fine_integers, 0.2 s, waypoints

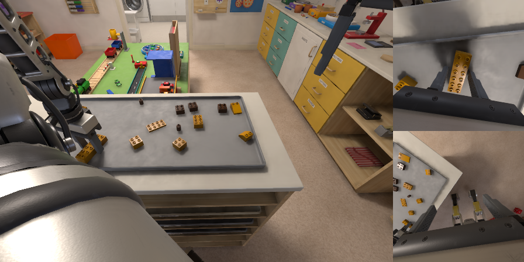R 404 8 317, 0 0 -100, 0 -100 0, 110. L 149 507 23, 0 0 -100, -38 92 0, 47. Base. Head 40 46. Camera 102 52 429, 53 45 -72, 64 -76 0
40353,820,31694,31416,-5,-4,11000,14860,50739,2296,-6105,30812,-15,4738,0,0,0,7010,8002

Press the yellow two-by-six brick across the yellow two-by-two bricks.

40350,816,31691,31415,-4,-4,11000,14850,50716,2303,-6107,30813,-7,738,1,6,0,6985,8001
